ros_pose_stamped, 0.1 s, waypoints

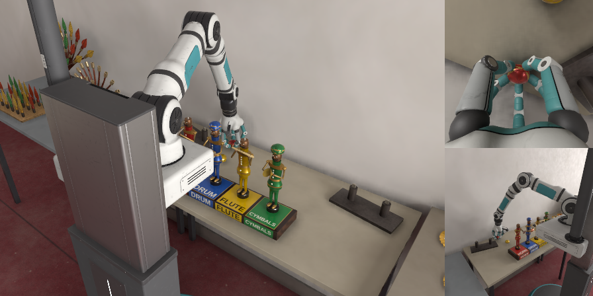R 659 183 19, 14 -1 -99, 41 91 5, 34, tips 0 -25 146, 23 -8 146, 14 20 146, -15 20 147, -25 -8 146. Base. Camera -527 -656 905, 67 51 -53, 60 -80 0
pose: {position: {x: 0.6588, y: 0.1831, z: 0.0190}, orientation: {x: 0.213, y: 0.975, z: 0.012, w: 0.069}}
gripper: {position: 0.0339}
thumb: {thumb_x: 0.0000, thumb_y: -0.0247, thumb_z: 0.1463}
index: {index_x: 0.0230, index_y: -0.0080, index_z: 0.1463}
middle: {middle_x: 0.0145, middle_y: 0.0203, middle_z: 0.1461}
ring: {ring_x: -0.0149, ring_y: 0.0203, ring_z: 0.1468}
little: {little_x: -0.0251, little_y: -0.0077, little_z: 0.1457}
base: {forward: 0.0000, left: 0.0000, turn_left: 0.000}

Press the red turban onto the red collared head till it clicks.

pose: {position: {x: 0.6579, y: 0.1831, z: 0.0360}, orientation: {x: 0.209, y: 0.976, z: 0.015, w: 0.066}}
gripper: {position: 0.0189}
thumb: {thumb_x: 0.0000, thumb_y: -0.0057, thumb_z: 0.1363}
index: {index_x: -0.0030, index_y: 0.0010, index_z: 0.1313}
middle: {middle_x: 0.0000, middle_y: -0.0004, middle_z: 0.1315}
ring: {ring_x: 0.0022, ring_y: -0.0026, ring_z: 0.1308}
little: {little_x: -0.0014, little_y: -0.0010, little_z: 0.1321}
base: {forward: 0.0000, left: -0.0001, turn_left: 0.000}
